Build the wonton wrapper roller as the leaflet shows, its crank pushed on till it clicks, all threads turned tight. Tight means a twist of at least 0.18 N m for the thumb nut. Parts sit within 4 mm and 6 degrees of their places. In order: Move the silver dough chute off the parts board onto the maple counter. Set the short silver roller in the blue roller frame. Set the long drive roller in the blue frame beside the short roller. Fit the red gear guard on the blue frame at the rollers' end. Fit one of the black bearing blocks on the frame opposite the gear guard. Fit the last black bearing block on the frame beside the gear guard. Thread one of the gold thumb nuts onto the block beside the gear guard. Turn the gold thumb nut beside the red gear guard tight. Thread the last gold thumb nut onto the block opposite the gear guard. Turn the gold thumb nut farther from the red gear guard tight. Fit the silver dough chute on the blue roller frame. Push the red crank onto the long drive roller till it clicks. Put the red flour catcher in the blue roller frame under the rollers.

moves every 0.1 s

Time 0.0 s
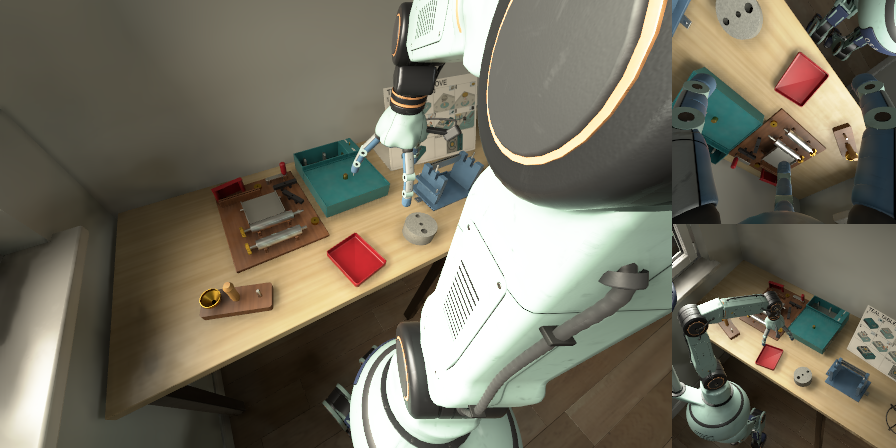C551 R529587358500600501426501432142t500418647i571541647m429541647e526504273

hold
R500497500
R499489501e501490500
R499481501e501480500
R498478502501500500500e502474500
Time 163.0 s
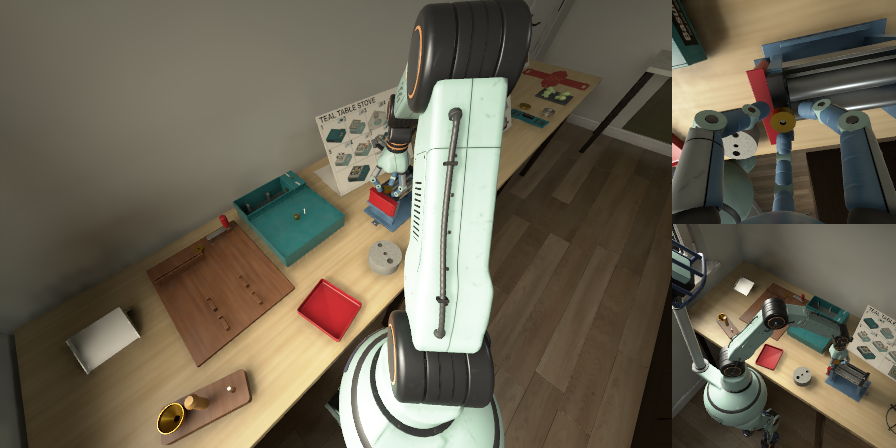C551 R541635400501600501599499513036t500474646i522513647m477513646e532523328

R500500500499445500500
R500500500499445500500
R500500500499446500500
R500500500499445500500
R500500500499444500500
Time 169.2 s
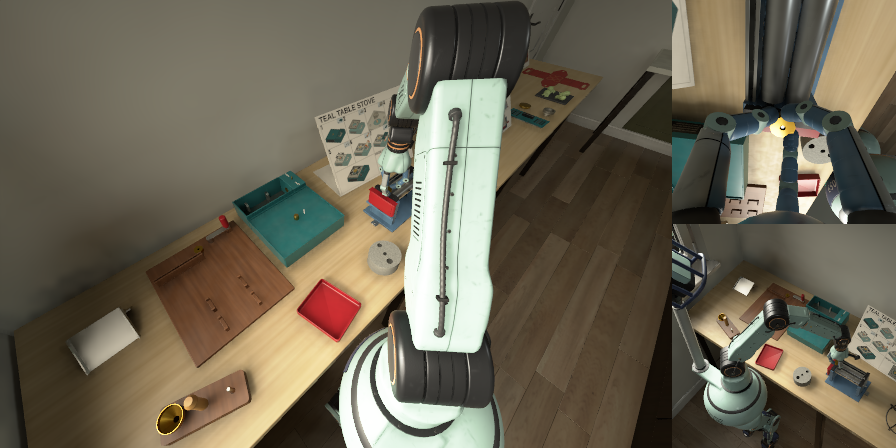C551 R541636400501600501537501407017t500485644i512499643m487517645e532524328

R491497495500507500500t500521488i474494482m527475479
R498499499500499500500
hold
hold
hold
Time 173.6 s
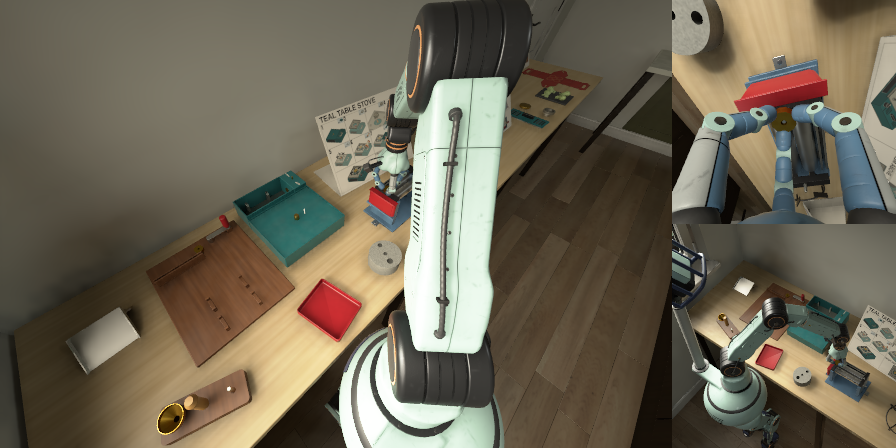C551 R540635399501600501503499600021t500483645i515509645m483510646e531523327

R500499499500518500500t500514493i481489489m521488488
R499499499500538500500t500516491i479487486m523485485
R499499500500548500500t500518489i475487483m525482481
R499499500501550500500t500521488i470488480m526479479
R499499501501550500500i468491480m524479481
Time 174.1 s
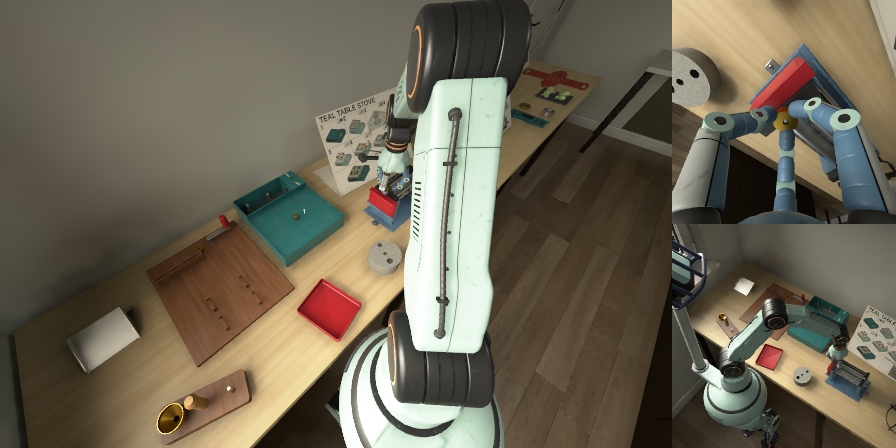C551 R540635399501600501562499578020t500484644i518502644m486513645e531523327

R500499500501551500500t500515492i474499487m518479486
R500499500501550500500t500513493i476504489m514475486
R500499500501548500500t500516491i473506487m514470483
R500500500500500500500t501519489i469506485m515466480
Rt501519489i473510488m513463480
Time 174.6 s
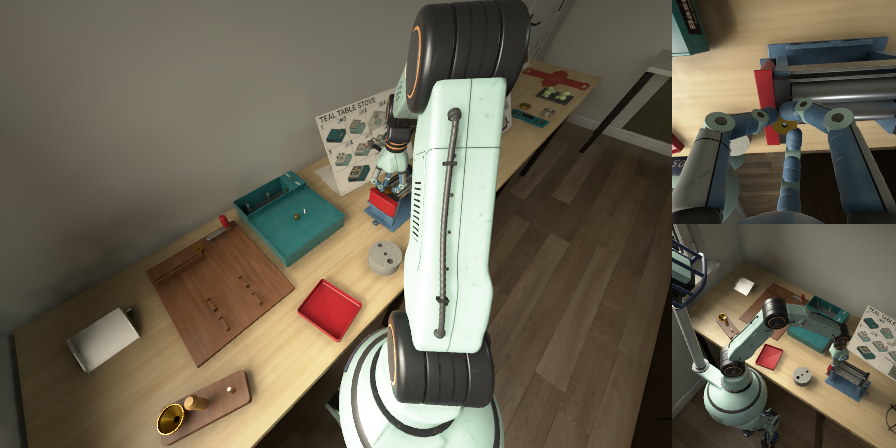C551 R540635400501600501599499516018t500485644i514496641m491519644e532524327

Rt501519489i474512489m514462479
Rt501518489i475512489m516462478
Rt501519489i474513489
Rt501519489i473514489m517461477
R503500495499502500500t501520488m517461476
R504500493499505501500t501519488
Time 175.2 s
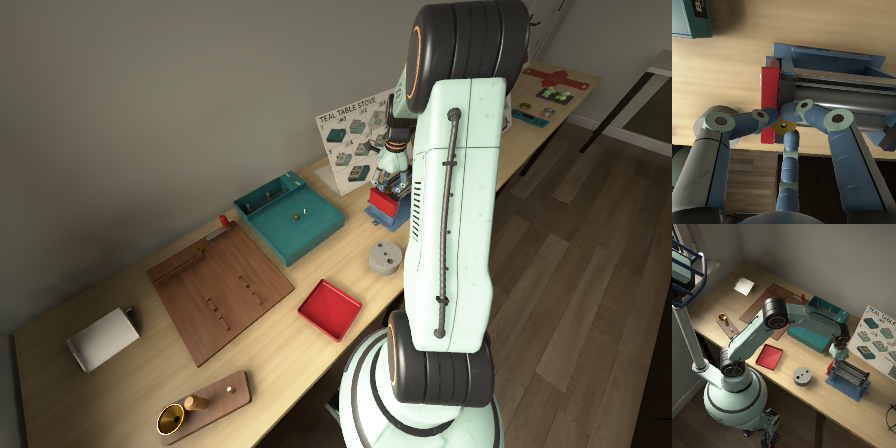C551 R540635400501600501595499531018t500485644i513497642m488518645e532524327

R505500493499506501500t501519488i472514488
R505500493499506500500t501519488
R501499498500498500500t500519489i476497485m524475480
hold
hold
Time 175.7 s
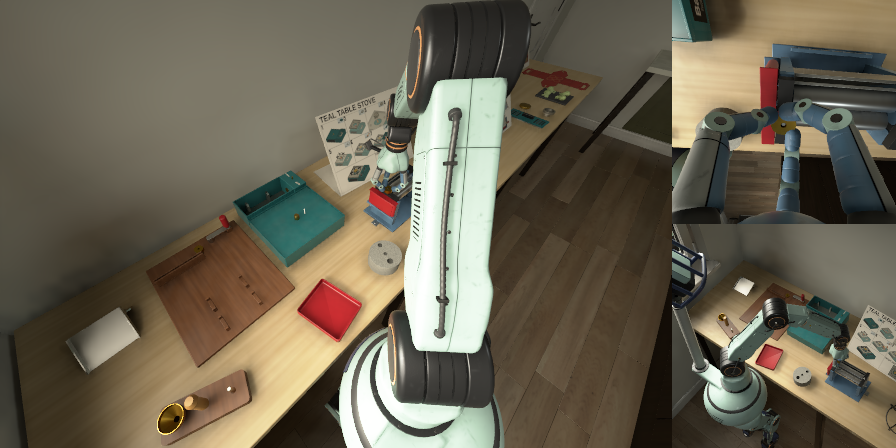C551 R540635400500600502596500529018t500484644i513495641m490518644e532524328

R501499498
hold
R501499498500507500500
R502499497499524499500
R502499497499538499500i477500487m521473481
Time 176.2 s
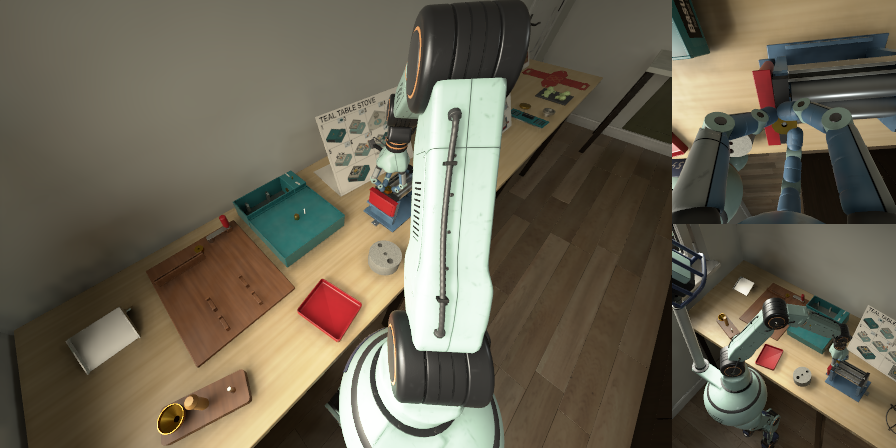C551 R540635400501600501600499505018t500484644i513493640m494519643e532524328

R502499498500545499500m517472482
R502498497500547499500i478505490m513470484
R502499497500546500500t500522488i478503489m512473486
R503499498500546500500
R504499497500546499500
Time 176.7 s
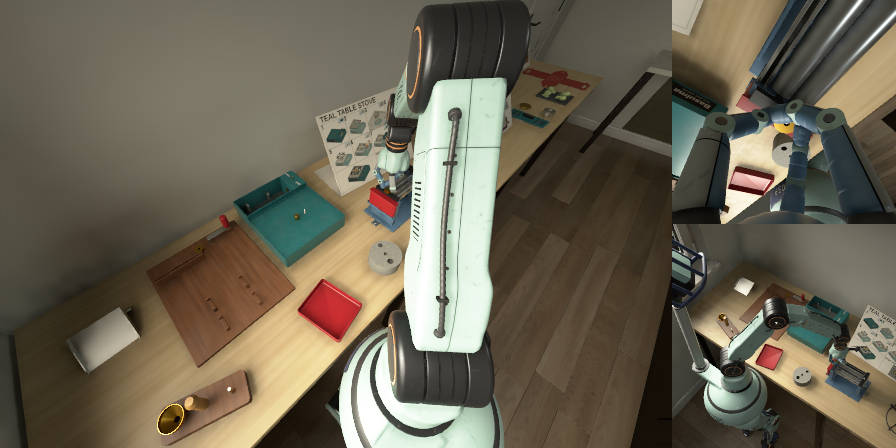C551 R541635400501600501570500428017t500485644i508488637m509517637e532524327

R503499496500542499500t500523488i479504490m505475489
R503500495500530499500t500521489i480504491m501486497
R505500495500519500500t500519491i481505493m500492500
R505501495499516500500t500516493i484507496m498493502
R505501495499516500500t500511495i490510499m494497504
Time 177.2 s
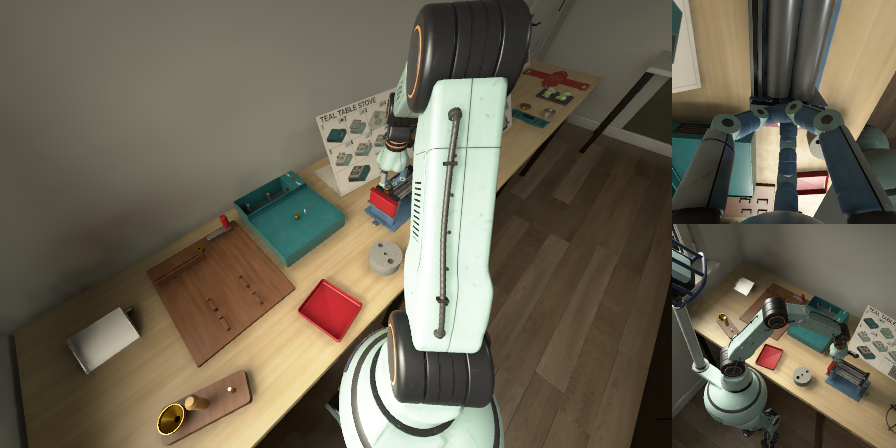C551 R540634400501600501529501404006t500487646i508489639m506502637e532523327

R506501495499516500500t500508497i494512502m491499505
R506502494499513500500t500506497i497514503m490501505
R505502494499507499500t500505498i498515504m490503506
Rt500504498i500515505m490504506
Rt500503498i501515505m491505505
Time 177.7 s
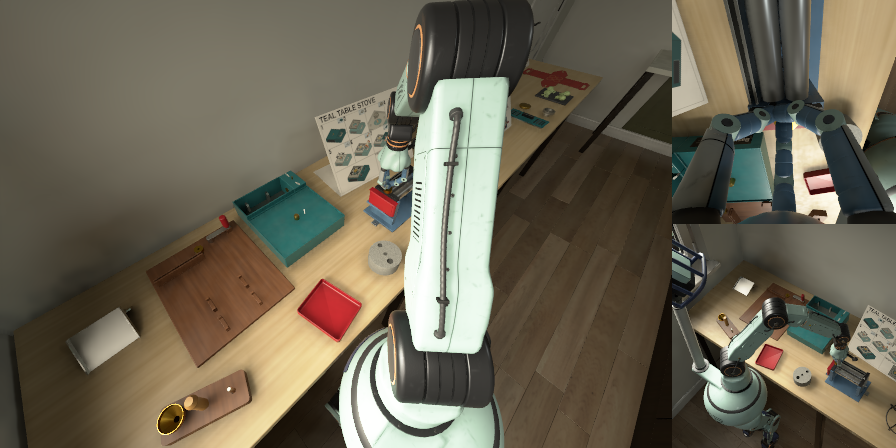C551 R541634400501600502514502401004t500485647i509491640m499501640e532523327

Ri501515505m491505505
R500500499500500500500i501515505
Rt500503499
hold
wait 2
R500500500500500500500
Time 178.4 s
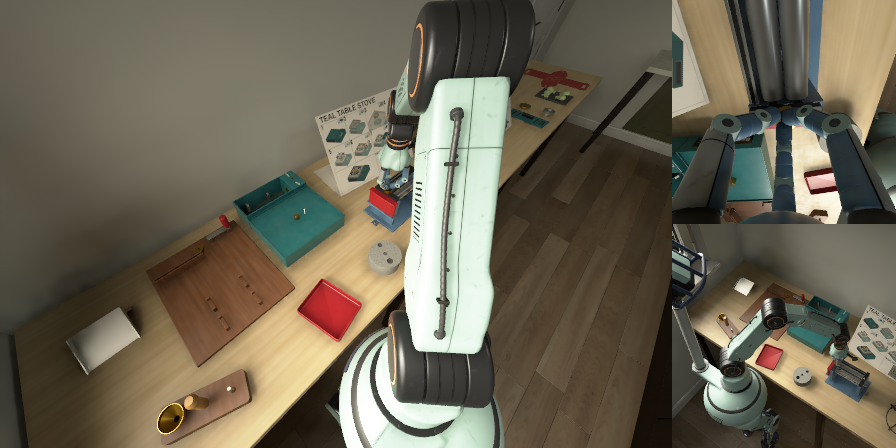C551 R541633400501600502514502401003t500487646i508502643m494504643e532523327

hold
hold
hold
R500500500500500500500
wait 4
Rt500499500i502502501m497502501
Rt500494501i507504502m493504502
Rt500488501i512507502m488507502
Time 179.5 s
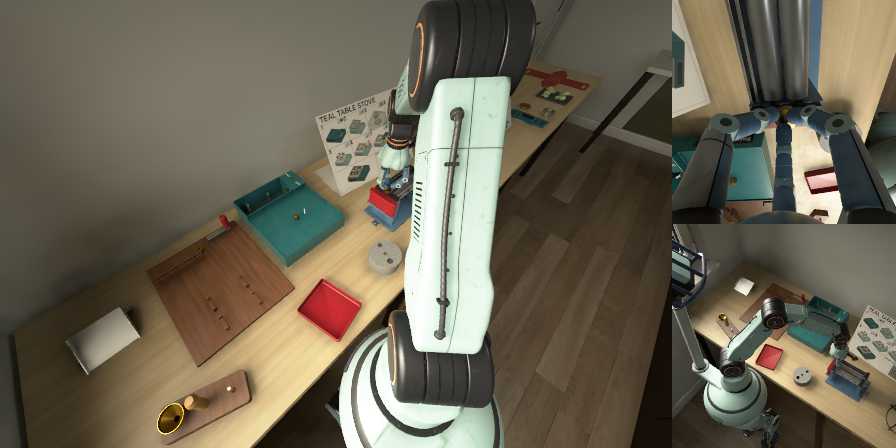C551 R541632401501600502513502401013t500484647i512506645m489506645e532523327

Rt500488500i513507502m487507502
Ri512507502m488507502
Rt500497500i505503500m489507502
Ri501501500m493504501
Rm499501500
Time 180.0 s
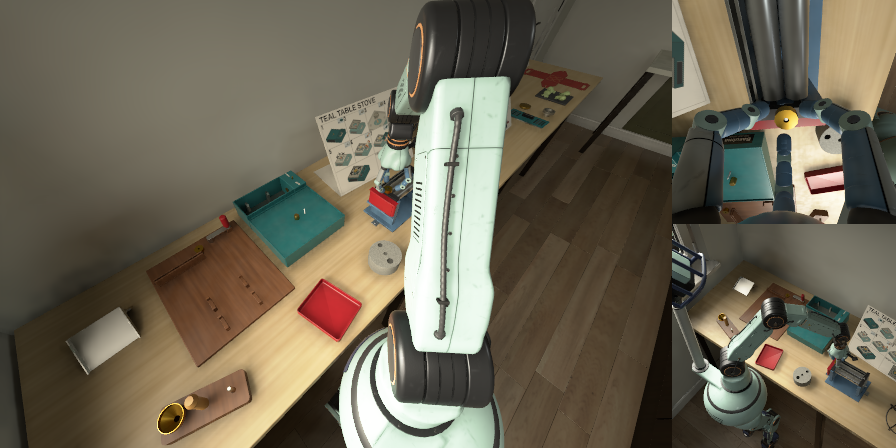C551 R541633401501600502513502401039t500474647i523513647m475515647e532523327

R500502499498488500500m502499500
R500506496497468500500
R499507495498455501500
R499504497499452501500
R500501499500450500500
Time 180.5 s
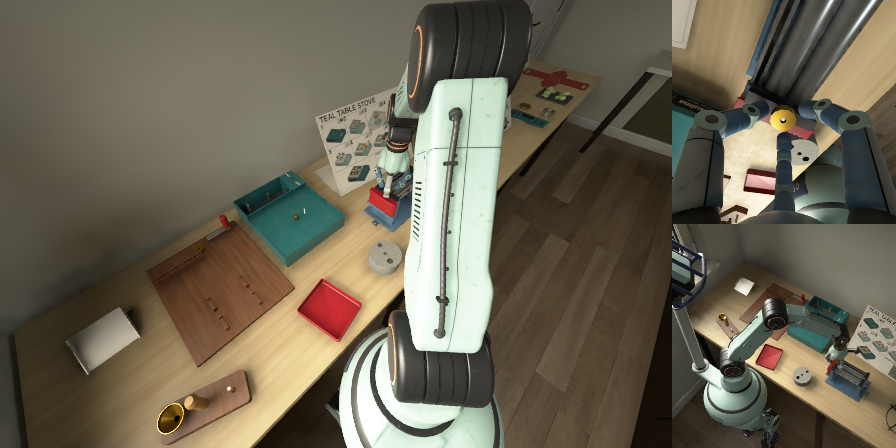C551 R541635399501600500573499431037t500474647i523513647m477514647e532524328

R500500500500450500500
R500500500499451500500
R500500500499451501500
R500500500499451501500
R501500500500451500500
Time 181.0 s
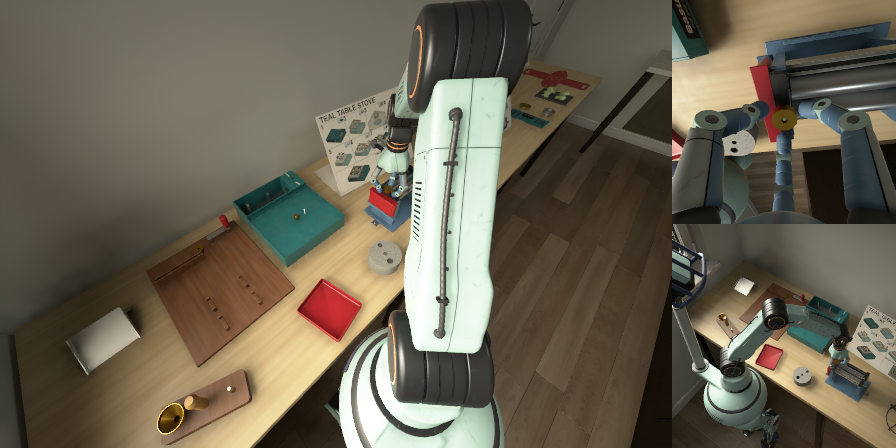C551 R541635399501600500599499517037t500474647i523513647m477514647e532523328

R500500500500451500500
R500500500499450501500
R500500500499450501500
R500500500499450500500
R500500500500451500500t500511500i490494500m510494500
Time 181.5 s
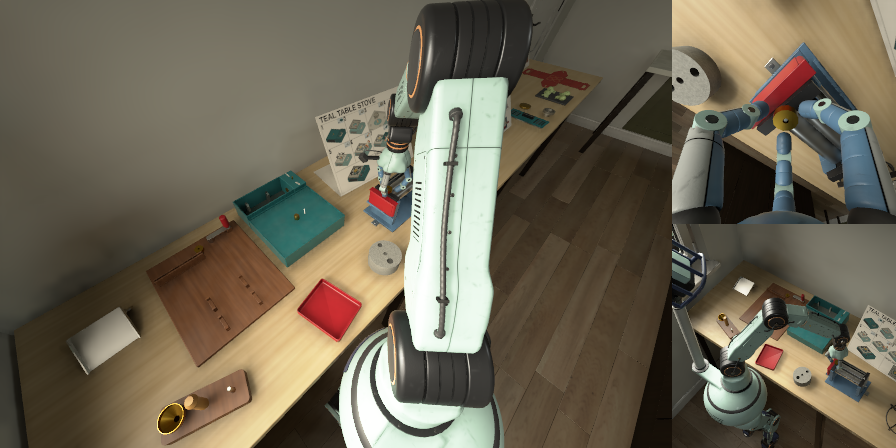C551 R541635399501600500554499584037t500474647i523513647m477514647e532523327

R500500500500450500500t500507498i492495497m508495497
R500500500499462500500t500504500i496498500m503498500
R500500500499481500500t500502499i497498498m502499499
Rt500512495i484489492m515492493
Rt500521489i474483483m526486484
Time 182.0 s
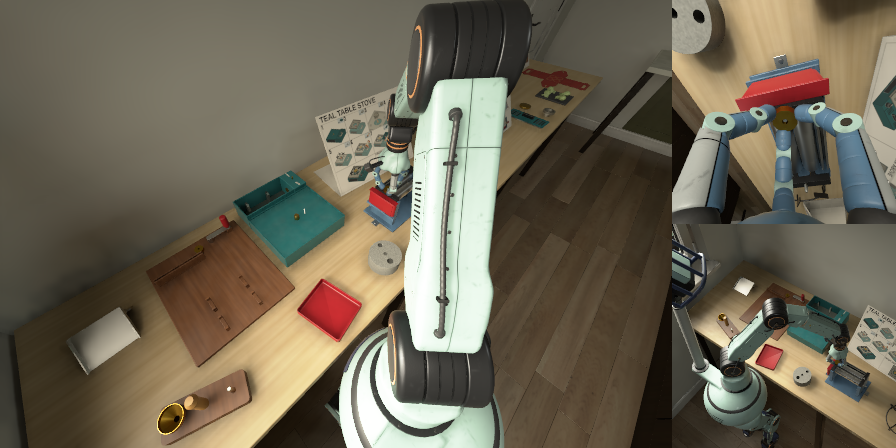C551 R541635399501600500503500600022t500482646i516512646m484509646e532524328

Rt500518491i477484485m523487486
R500500499500511500500t500521489i474482482m526485483
R500500499501531500500t500523487i471480479m528483480
R500499499501545500500t500524486i470480477m529482478
R499499499500550500500i468483477m526480479
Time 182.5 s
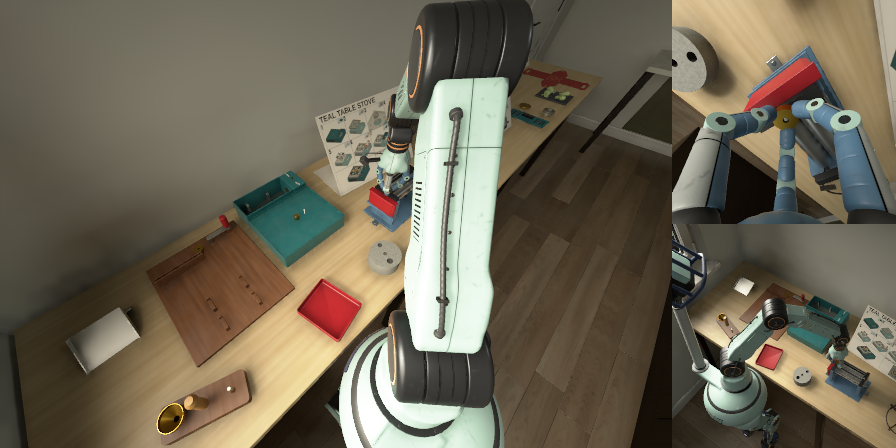C551 R541635399501600500548499588020t500483645i520506646m489512645e532523327

R499500500500543500500i465487476m524478479
R498499501501530500500i462491476m521478481
R499500501500499500500i460494476m519477482
Ri461496477m520474481
R502500499t501523486i463496477m521473479
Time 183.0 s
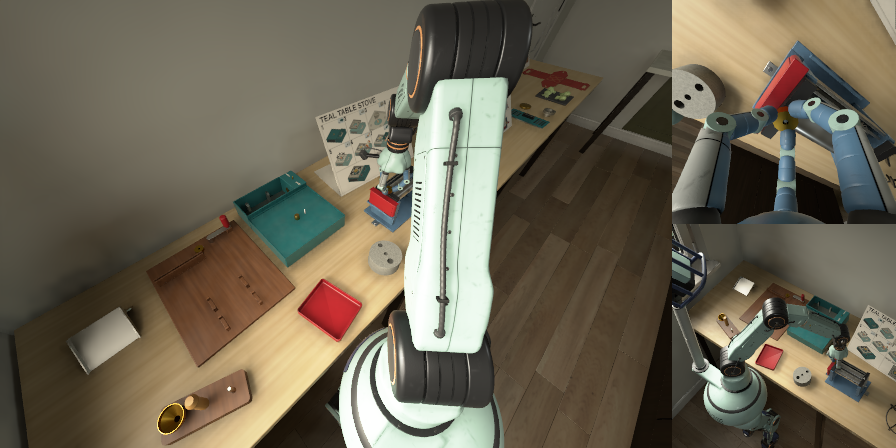C551 R541635399501600500567500574019t500484645i518504646m487513645e532524328

hold
R502500499500500500500t501523486i463496477m522473478
hold
R502500499500502500500t501523486i462497477m522472478
R503500500500505500500
R503501500501506500500t501523486i462499477m522471478
R501500500500498500500t501523486i461500477m521471478
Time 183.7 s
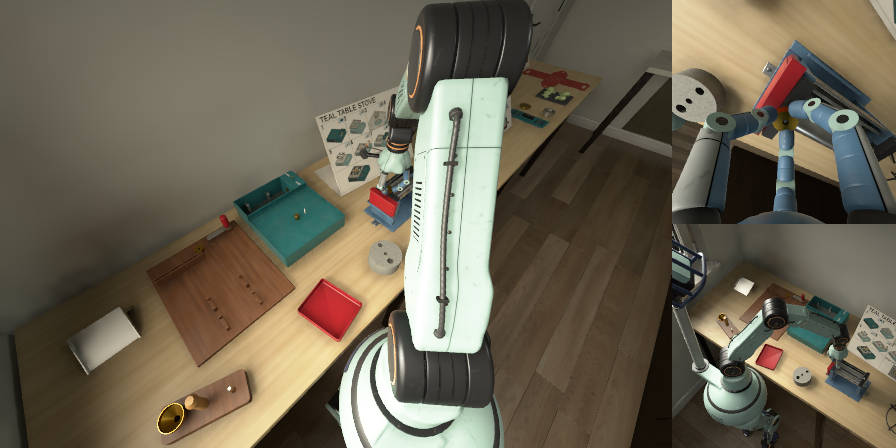C551 R541635399501600501570499572019t500484645i518504646m486511645e532523328

Rt501523487m521470478
Rt501522487i461500477
Rt501522487
Rt501522487i462500477
R501500500500500500500t501522487i462500477m525473477
Rt501522487
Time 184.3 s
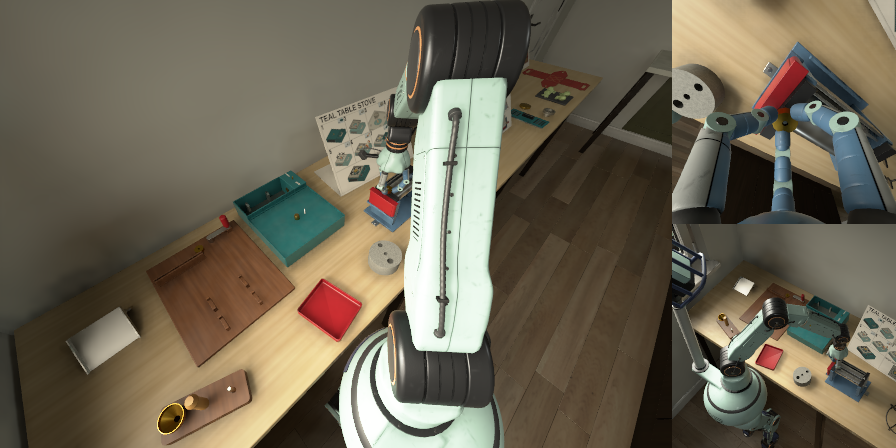C551 R540635399501600500566500575019t500484645i516508646m482508646e532524328

Rt501522487
Rt501522487i463499477
Rt501515492i474494485m520483486
Rt500504499i494499498m505495498
Rt500498500i501500500m499501500
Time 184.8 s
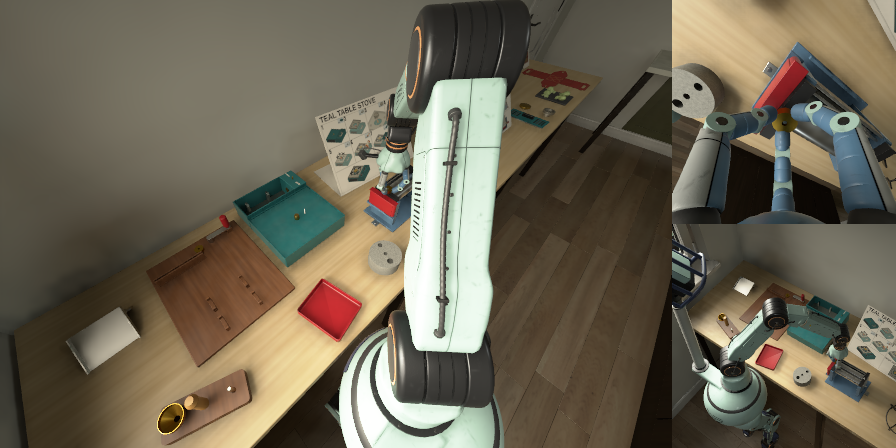C551 R540635399501600500566499576021t500483645i516508646m482509646e532524328

Rt500497500i503502500m497501500
Rt500495500i504504500m495502500
Rt500493500i504505500m495503500
Ri504505500m498503500
Rt500497500i502502500
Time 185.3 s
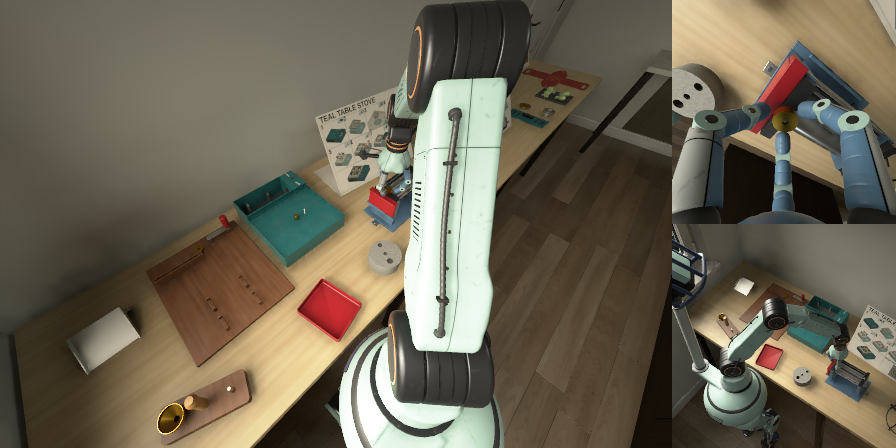C551 R541635399501600500566500575036t500475646i523513646m477512646e532524328

Rt500499501
R500499500500501500500t500499501
R500498499
R500495499
R500491500
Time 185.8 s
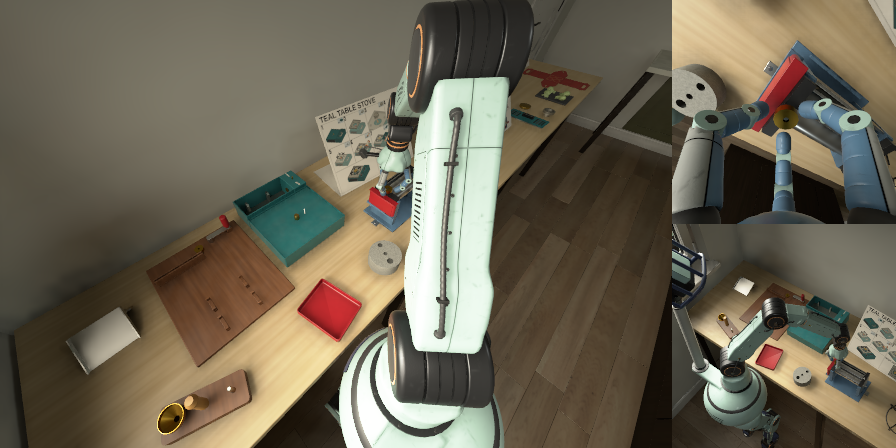C551 R541633399501600500567500574037t500474647i523513646m477513646e532523327

R500486500
R500481500500499500500t500496500i503502500m497502500
R500474500500495500500
R494473499500489500500
R476480494500483500500
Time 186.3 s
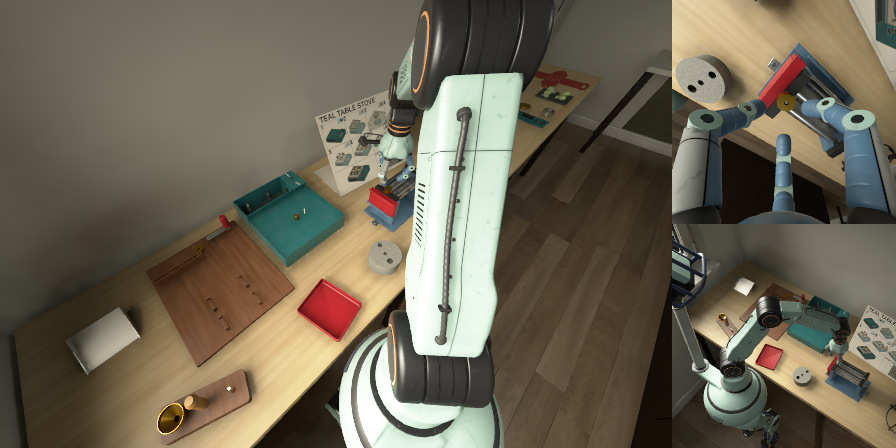C551 R538622398501600500558499581043t500470647i526515646m475514646e531520322

R457490490500478500500
R446501488499477500500
R443510487499478500500
R442513486500478501500
R442513486500479501500
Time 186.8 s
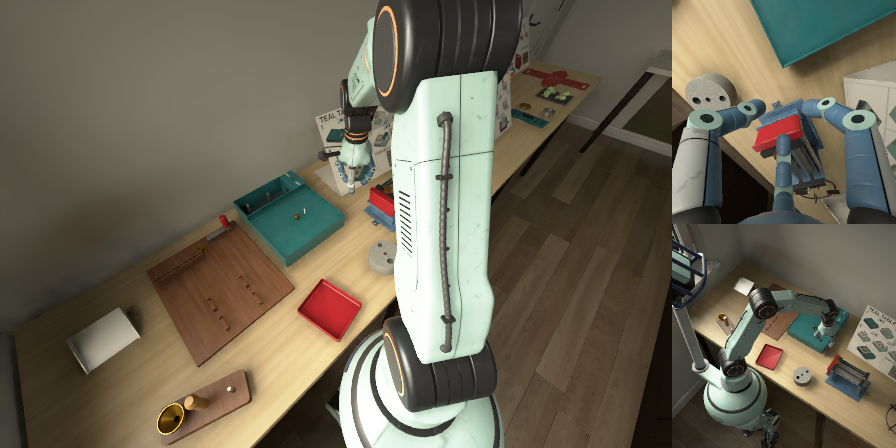C551 R509624392501600501520499598044t500470647i526515646m474514646e521518318

R441513486500479501500
R441513486500478501500
R442512487499478501500
R442512487499479501500
R441513486500479501500
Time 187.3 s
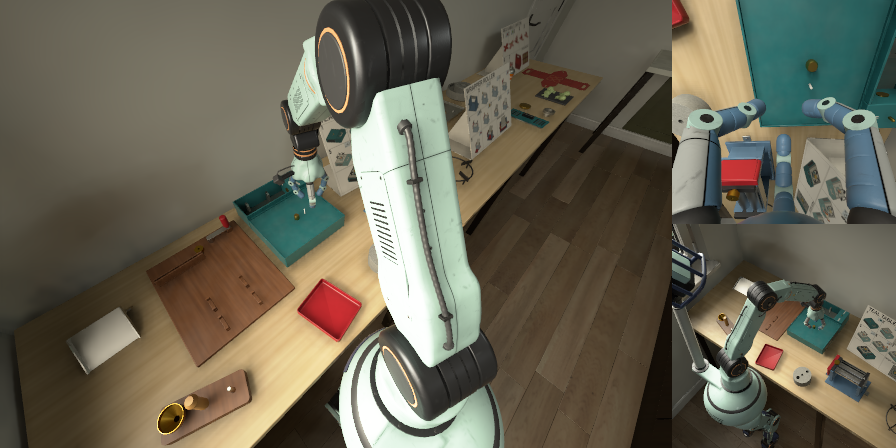C551 R476631385501600500479500598044t500470647i526515646m474514646e508521318

R441513486500478501500
R441513487500478500500
R442513487500479501500
R442513487500479501500
R442513486500478501500
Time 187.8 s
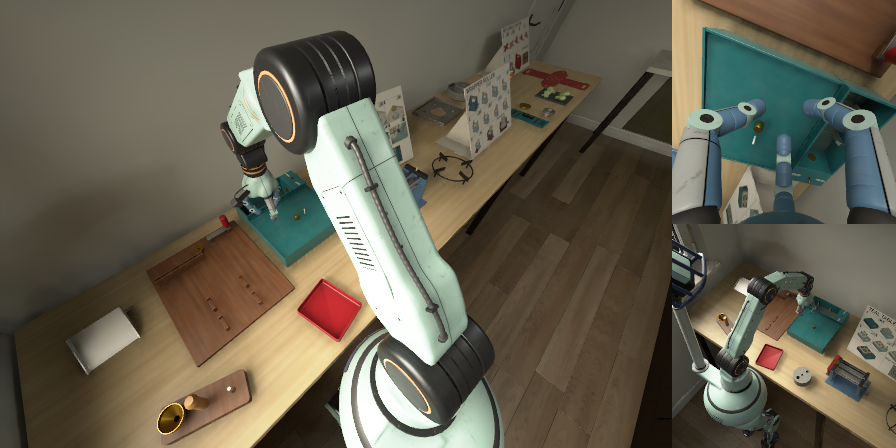C551 R444638378501600501442500582044t500470647i526515646m474514646e492529320

R441513486499478501500
R441513487500479501500
R442513487500479501500
R442513487500478501500
R441513487500478501500
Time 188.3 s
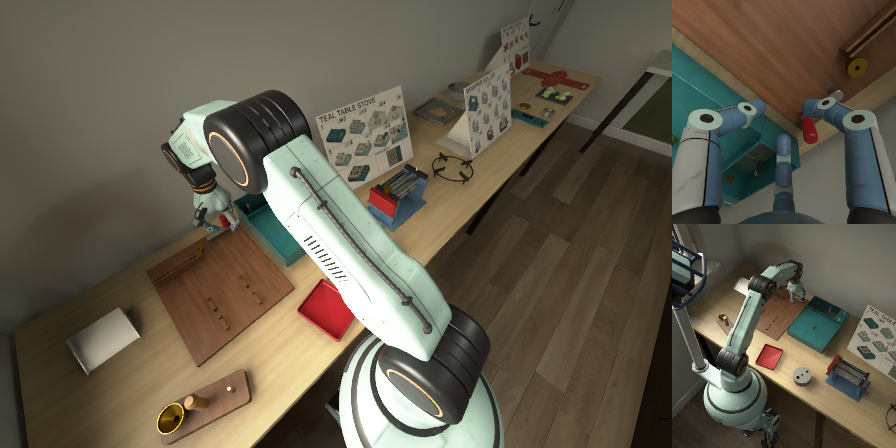C551 R412645371501600500414500551044t500470647i526515646m474514646e474544320

R443514487500479501500
R447515488500480501500
R454518489500482501500
R468521493500485501500
R482522496500489501500
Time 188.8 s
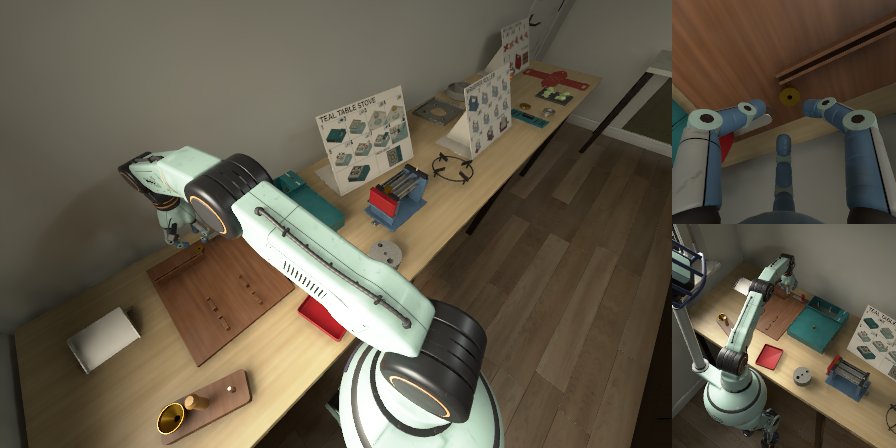C551 R389655365500600500402500520044t500470647i526515646m474515646e459566320

R492521499500492501500
R498517500500495500500
R500510500
R500503500
hold
hold
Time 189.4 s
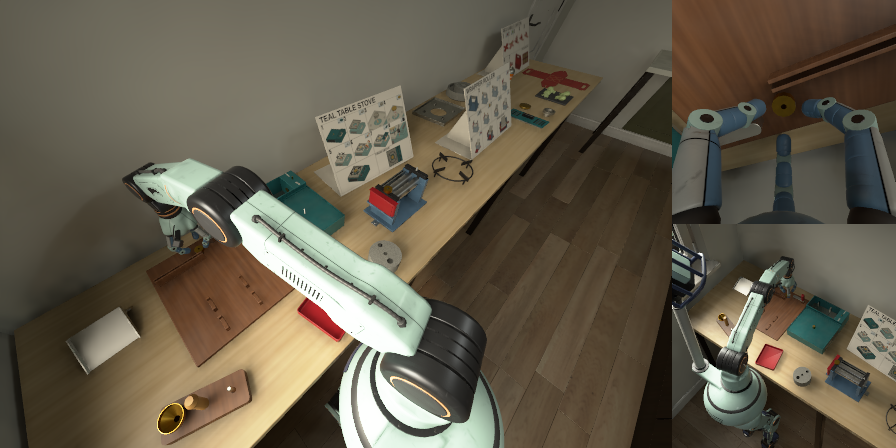C551 R387661365500600500401500514044t500470647i526515646m474515646e457572320

R502503497500499501500
R503507494
R502508495
R501509498
R500508500
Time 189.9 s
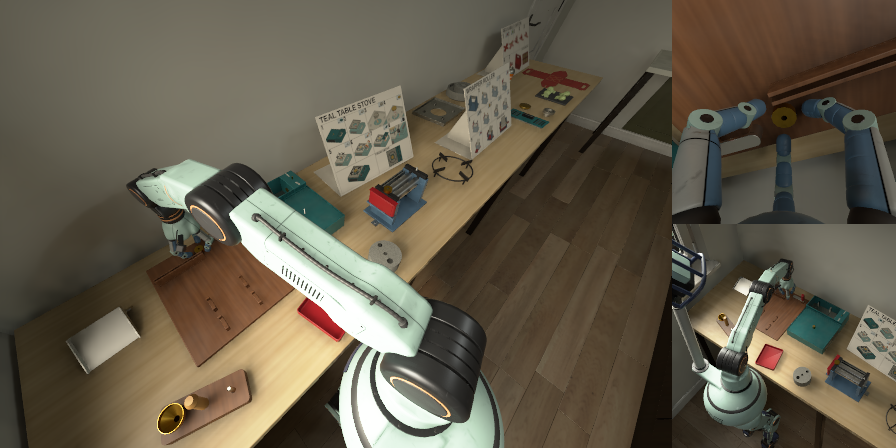C551 R388664363500600500401500513044t500470647i526515646m474515646e457571319

R500506500
hold
R500501500
Rt500506500i496497500m505498500
Rt500512500i490494500m510495500
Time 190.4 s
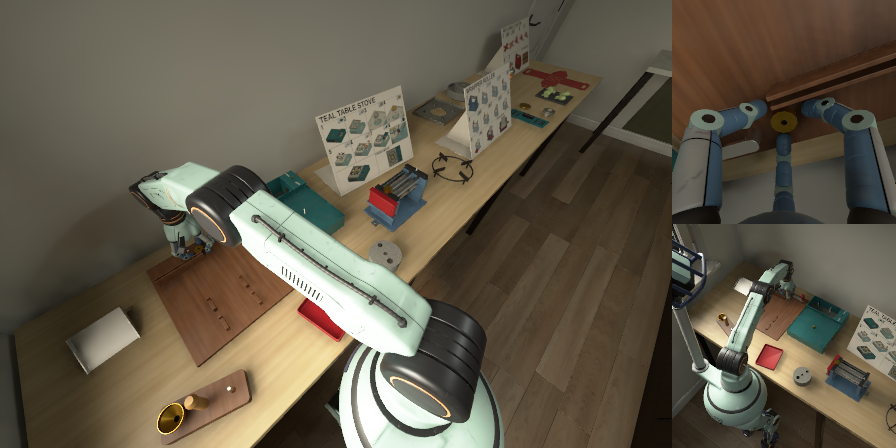C551 R388666363499600500401499513039t500473647i524514646m476514646e457572320

Rt500512500m510495500
Rt500505500i491495500m509495500
Rt500499500i501500500m504497500
Rt500503499i498498499m502499499
Rt500508497i493496496m506496496
